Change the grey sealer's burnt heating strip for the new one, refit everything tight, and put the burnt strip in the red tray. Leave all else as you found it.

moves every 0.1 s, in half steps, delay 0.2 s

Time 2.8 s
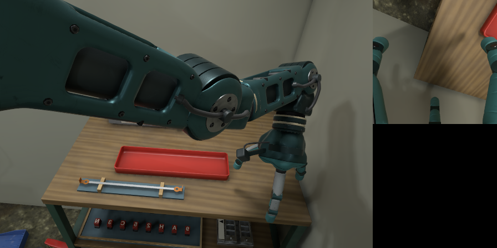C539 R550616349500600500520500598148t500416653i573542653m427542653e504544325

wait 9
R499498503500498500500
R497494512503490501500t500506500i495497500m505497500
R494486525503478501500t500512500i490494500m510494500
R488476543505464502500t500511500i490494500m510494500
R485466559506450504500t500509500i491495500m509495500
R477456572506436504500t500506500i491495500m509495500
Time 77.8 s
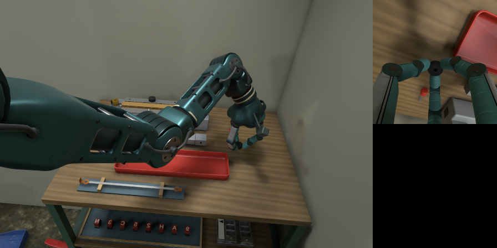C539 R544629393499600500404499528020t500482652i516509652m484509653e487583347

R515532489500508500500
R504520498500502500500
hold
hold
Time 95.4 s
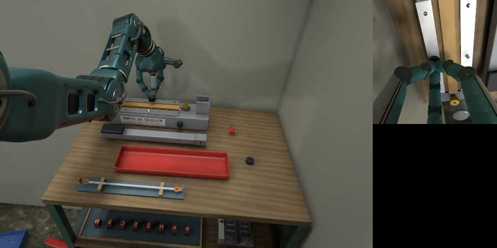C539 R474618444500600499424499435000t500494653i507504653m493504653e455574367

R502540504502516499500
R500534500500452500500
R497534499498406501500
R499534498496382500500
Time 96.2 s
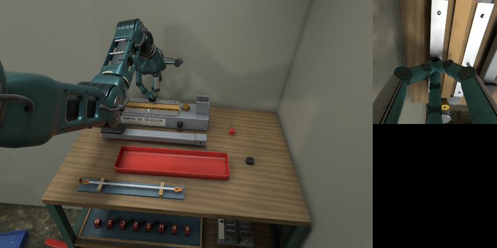C539 R474619444501600501455501411000t500494653i507504653m493504653e456576365

R498488501500592500500
R497494499500618500500
R498500501502614499500
R502522504501574497500
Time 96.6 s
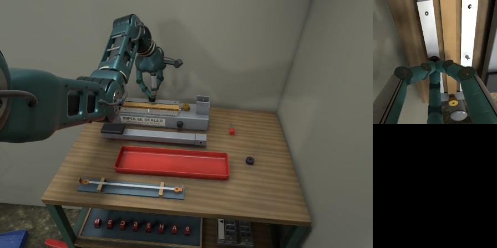C539 R474618444500600499425499434000t500494653i507504653m493504653e455575367

R503542503501522497500
R500534500500458500500
R499534498499410503500
R499534498496384502500
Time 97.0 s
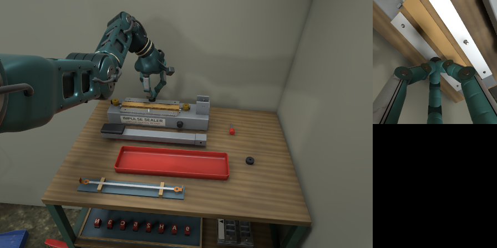C539 R474619444501600501405501467000t500494653i507504653m493504653e452565373

R499532498496382500500
R499512498497418499500
R501492497498470501500
R500488500498534501500
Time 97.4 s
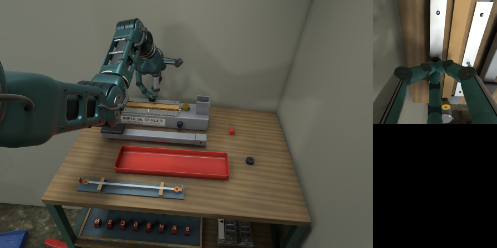C539 R474619444501600501454501411000t500494653i507504653m493504653e456576366

R500488500500588500500
R497494499502616499500
R498496501502618499500
R501498502502578499500
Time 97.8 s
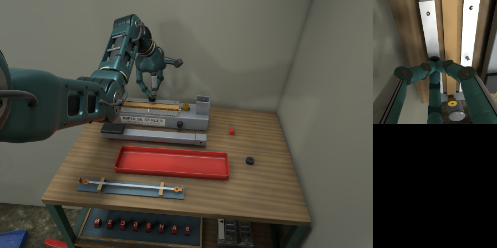C539 R474618444500600499427499432000t500494653i507504653m493504653e455575367

R503498503501532497500
hold
R498498501500500500500t500506498i494497497m505497497
R497500499
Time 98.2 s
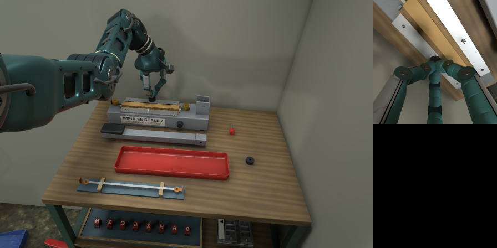C539 R474617444501600500404501472000t500494653i507504653m493504653e453565373

R498504501t500505497i495497497
R500522500
R500540500500494500500
R500536500500458500500m505497497
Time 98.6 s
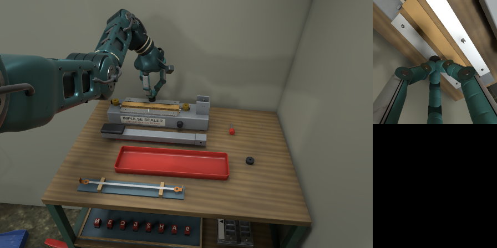C539 R474618444500600500404500472000t500493653i507504653m493504653e452565373

R499534498499414503500t500507497i492495496m508496496
R499534498496386502500
R499532498496380500500
R499514498497414499500i491495496m508495496
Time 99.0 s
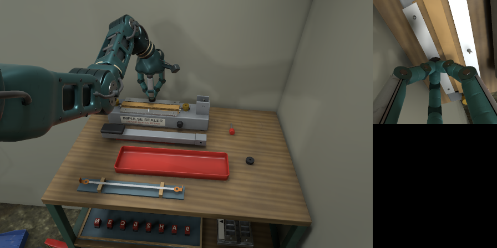C539 R474619444500600502422501437000t500494653i507504652m493504652e454571369

R501492497498466501500t500507497
R502486499498532501500
R500488500498586501500t500508496
R497496499500614500500
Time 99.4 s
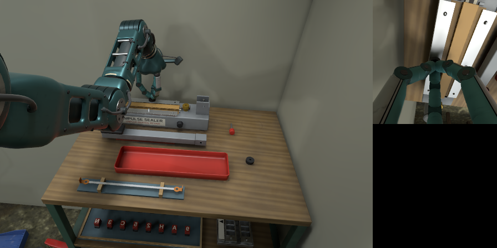C539 R474618444500600500458500409000t500493653i507504653m493504653e457578364

R498498501502618499500
R501516502502584499500
R501538502
R500538500500470500500
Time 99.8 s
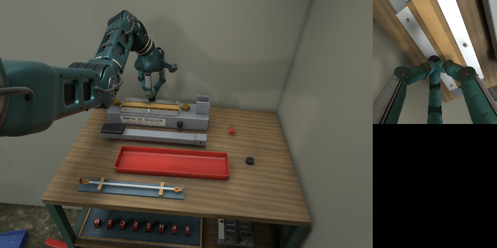C539 R474618444500600500407500464000t500493653i507504653m493504653e453569371

R497534499498416501500
R499534498496386500500
R499534498496378500500
R501516497498410501500
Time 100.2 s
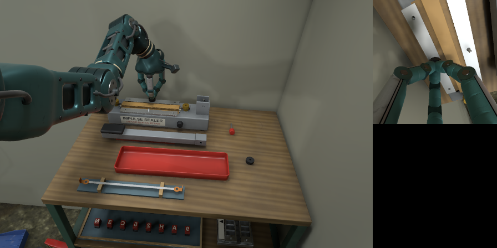C539 R474619444500600501421501439000t500494653i506504653m493504653e453570370

R501494497498458501500
R500488500498522501500
R500488500500580500500
R497492499500614500500
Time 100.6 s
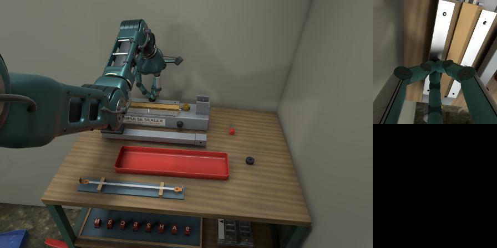C539 R474619444500600499458500409000t500493653i507504653m493504653e457578364

R498496501502620499500
R499514503502588499500
R502538504
R501538502500476500500
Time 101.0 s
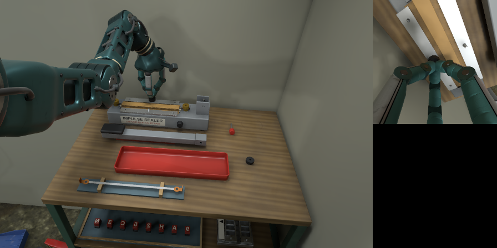C539 R474618444500600500407500463000t500493653i507504653m493504653e453569371

R499534498498422501500
R499534498497388499500
R499534498496378500500
R501518497498406501500
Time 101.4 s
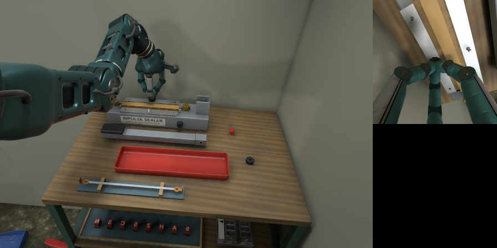C539 R474619444500600501420501441000t500494653i506504653m493504653e453570370

R502496499498454501500
R502488499498516501500
R500488500500574500500
R497492499502610499500
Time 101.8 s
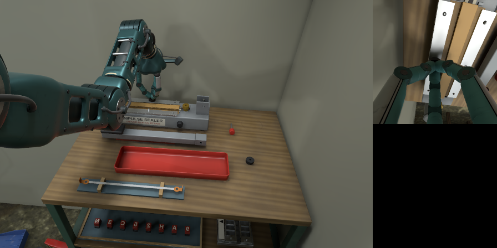C539 R474619444500600499459499409000t500493653i507504653m493504653e457577365

R496494502502622499500
R499512503502594499500
R502536504
R501540502500482500500
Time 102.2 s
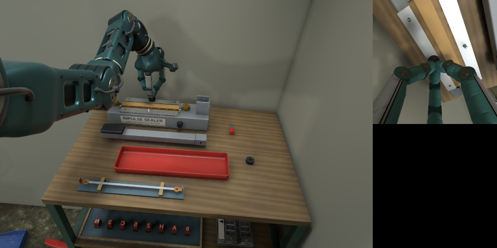C539 R474617444500600500407500462000t500493653i507504653m493504653e453569371

R499534498498426501500
R499534498496392502500
R499534498496378500500
R501520497497400499500
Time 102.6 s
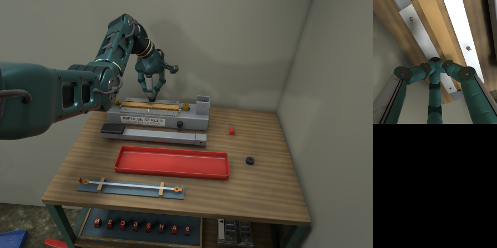C539 R474619444500600501418501442000t500494653i506504653m493504653e453569370

R501498497498446501500
R502488499498510501500
R500488500501570502500
R497490499502608499500
